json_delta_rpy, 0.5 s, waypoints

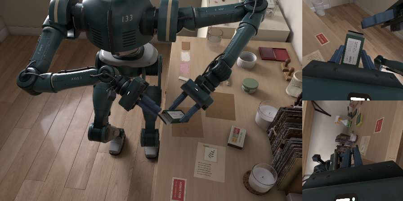R 423 203 188, 44 84 -31, 38 -49 -78, 10. L 390 276 146, 52 -63 -57, -77 -63 0, 53. Camera 988 262 830, -69 -9 -72, -12 99 -1

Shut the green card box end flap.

{"right": {"position": {"x": 7.6, "y": -7.3, "z": -7.3}, "rotation": {"roll": 0.0, "pitch": 0.0, "yaw": 0.1}}, "left": {"position": {"x": 0.1, "y": 0.1, "z": 0.0}, "grip": 0.43}}
